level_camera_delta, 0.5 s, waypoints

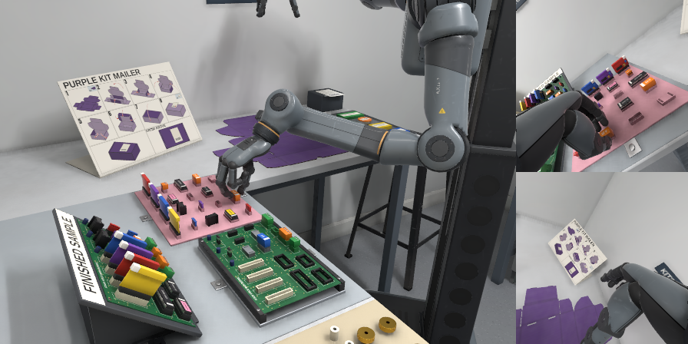R 64 104 1462, 0 100 0, -96 0 28, 96, tips 17 -13 122, 29 106 123, 6 107 125, -18 107 121. L -54 455 923, -8 100 -3, 85 9 51, 17, tips 16 -30 123, 25 -64 125, 6 -63 125, -13 -41 67. Base. Camera 1342, 0 41 91, 100 0 0

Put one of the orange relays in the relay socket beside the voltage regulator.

R500500500 L500505500500500500501t500500500i500501501m500500500r500500500 B500500500
